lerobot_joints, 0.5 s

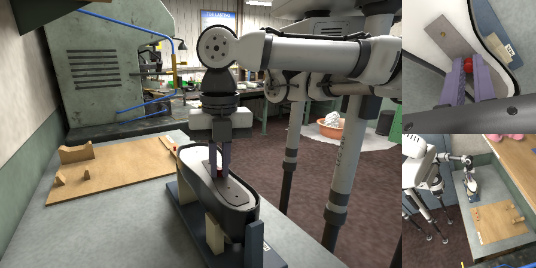R joints -114 97 77 126 -104 -96 -104, 483 289 158, 0 0 -100, -100 0 0, 11. Torso joints 659. Base. Camera 527 656 366, -3 -94 -34, -100 4 -3
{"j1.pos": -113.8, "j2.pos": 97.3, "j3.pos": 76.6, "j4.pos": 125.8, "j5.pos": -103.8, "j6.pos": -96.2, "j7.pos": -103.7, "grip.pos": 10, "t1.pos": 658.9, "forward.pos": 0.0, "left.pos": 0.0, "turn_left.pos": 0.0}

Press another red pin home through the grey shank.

{"j1.pos": -113.8, "j2.pos": 97.4, "j3.pos": 76.4, "j4.pos": 125.8, "j5.pos": -104.0, "j6.pos": -96.3, "j7.pos": -103.7, "grip.pos": 24, "t1.pos": 659.2, "forward.pos": -0.1, "left.pos": 0.0, "turn_left.pos": 0.0}
